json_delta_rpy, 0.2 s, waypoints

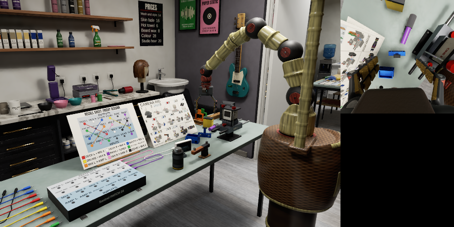R 627 -86 177, -1 -1 -100, -90 -44 1, 110. Base. Camera -240 1340 629, 61 -74 -27, -77 -64 -1

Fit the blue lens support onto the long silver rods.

{"arm": {"position": {"x": -1.3, "y": -1.6, "z": -44.6}, "rotation": {"roll": 0.1, "pitch": -0.4, "yaw": -2.7}}, "base": {"forward": -0.1, "left": 0.0, "turn_left": 0.0}}
